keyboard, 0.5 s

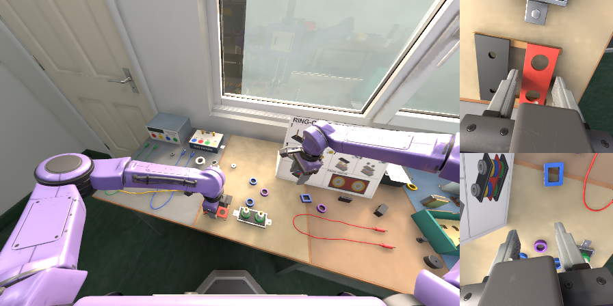R 270 511 352, 0 100 0, 14 0 -99, 51. L -59 617 260, 0 100 0, -27 0 -96, 51. Base. Head 0 47. Camera 1394, 0 73 68, 100 0 0

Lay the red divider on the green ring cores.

L> f1 x5
